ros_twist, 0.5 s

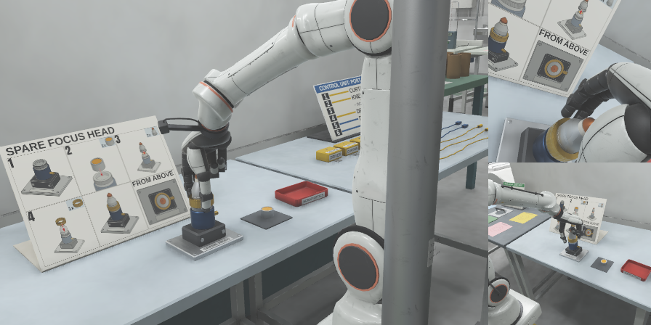R 570 -64 122, -1 1 -100, 90 -44 -1, 70, tips 21 20 177, 34 112 178, 9 112 178, -14 57 94, -30 55 85. Base. Camera -292 634 543, 68 -67 -30, -71 -70 -5

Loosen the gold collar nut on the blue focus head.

twist: {linear: {x: 0.003, y: 0.000, z: 0.001}, angular: {x: -0.01, y: -0.02, z: -1.50}}
gripper: {position: 0.070}
thumb: {thumb_x: 0.000, thumb_y: 0.000, thumb_z: 0.000}
index: {index_x: 0.000, index_y: 0.000, index_z: 0.000}
middle: {middle_x: 0.000, middle_y: 0.000, middle_z: 0.000}
ring: {ring_x: 0.000, ring_y: 0.000, ring_z: 0.000}
little: {little_x: 0.000, little_y: 0.000, little_z: 0.000}
cmd_vel: {linear: {x: 0.000, y: 0.000}, angular: {z: 0.000}}
